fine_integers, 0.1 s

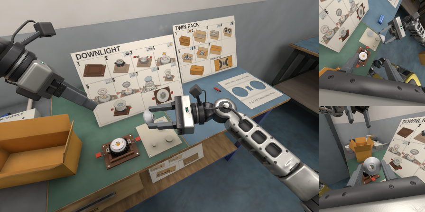R 403 60 958, -8 98 -17, 98 10 15, 51. L 356 215 1064, 24 -52 -82, -64 -72 27, 72. Base. Head 6 46. Camera 120 8 1305, 69 7 -72, 11 -99 0
40335,6009,95820,-11818,-14949,-11740,5062,35609,21526,106357,24981,-8456,5696,7186,0,0,0,1062,8017

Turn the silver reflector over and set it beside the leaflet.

39047,4706,100469,-8809,-12287,-14404,4777,36033,16182,108056,22741,-7477,6138,7128,-8,-2,0,1049,8017
